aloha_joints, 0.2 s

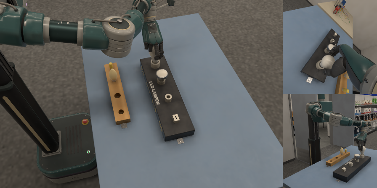R joints 76 10 -95 73 61 -112 150, 563 -37 133, 0 0 -100, 4 -100 0, 50, tips 15 13 125, 24 78 125, 6 78 125, -10 43 55, -22 42 51. Torso joints 780. Base. Camera 347 -770 874, 12 58 -81, 97 -23 -2
[1.325, 0.180, -1.659, 1.274, 1.067, -1.947, 2.626, 0.52, 0.015, 0.013, 0.125, 0.024, 0.078, 0.125, 0.006, 0.078, 0.125, -0.010, 0.043, 0.055, -0.022, 0.042, 0.051, 0.780, 0.000, 0.000, 0.000]

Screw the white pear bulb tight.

[1.341, 0.214, -1.689, 1.357, 1.022, -1.900, 2.528, 0.54, 0.015, 0.012, 0.125, 0.024, 0.080, 0.125, 0.006, 0.080, 0.125, -0.011, 0.044, 0.055, -0.021, 0.042, 0.051, 0.780, 0.000, 0.000, 0.000]
